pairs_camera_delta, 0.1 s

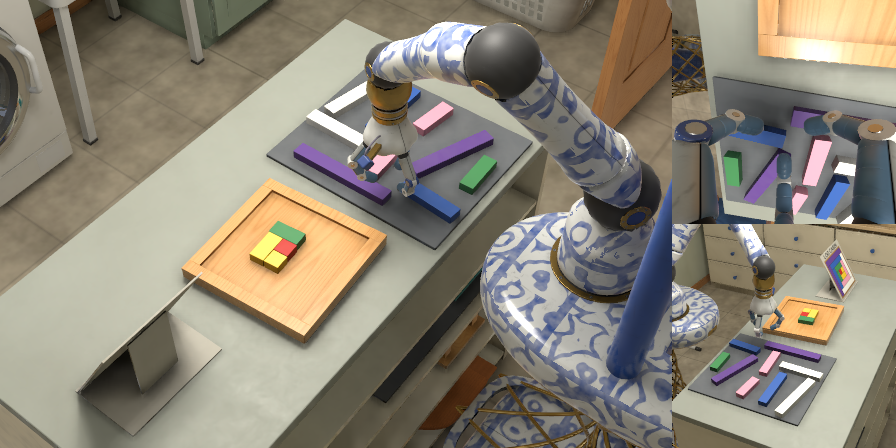R 98 -78 1718, 6 69 72, -52 -60 62, 48, tips 0 -32 133, 28 16 132, -27 16 133. Base. Camera 1315, -1 -66 -75

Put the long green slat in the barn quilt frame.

position x=+58 y=-21 z=+19 rotation rx=+1.0 ry=-8.0 rz=-6.9 grip=-1 thumb thumb_x=+0 thumb_y=+0 thumb_z=+0 index index_x=+0 index_y=+0 index_z=+0 middle middle_x=+0 middle_y=+0 middle_z=+0
